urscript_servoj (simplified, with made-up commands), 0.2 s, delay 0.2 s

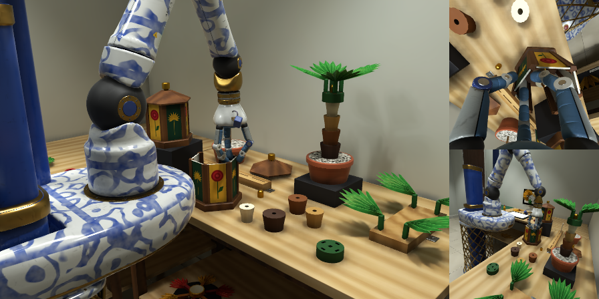R joints 3 22 16 125 -14 34 -96, 419 65 897, 1 -3 -100, -50 86 -3, 26, tips 0 -21 146, 18 10 147, -18 10 147. Torso joints 540. Base. Camera -324 -737 1247, 64 71 -29, 74 -67 -2
servoj([0.0442, 0.3905, 0.2797, 2.1882, -0.2516, 0.5909, -1.6726])
rq_move(208)
set_thumb([0.000, -0.021, 0.146])
set_index([0.018, 0.010, 0.147])
set_middle([-0.018, 0.010, 0.147])
set_torso([0.540])
set_base([0.000, 0.000, 0.0000])

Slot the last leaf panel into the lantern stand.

servoj([-0.0581, 0.4134, 0.2546, 1.9890, -0.1825, 0.7914, -1.3989])
rq_move(203)
set_thumb([0.000, -0.022, 0.146])
set_index([0.019, 0.011, 0.147])
set_middle([-0.020, 0.011, 0.147])
